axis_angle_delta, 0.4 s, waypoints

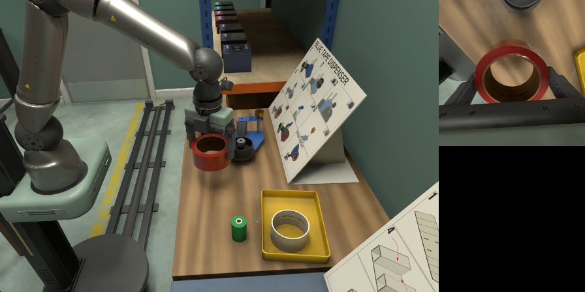R 514 -83 114, -1 0 -100, 87 -49 0, 102. Base. Camera 539 -724 589, 0 81 -59, 100 -3 -5

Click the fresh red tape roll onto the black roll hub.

position: 7.5 8.7 1.4; rotation: 0.01 -0.01 -1.00 16.0; gripper: 9.2
base: 0.0 0.0 0.0
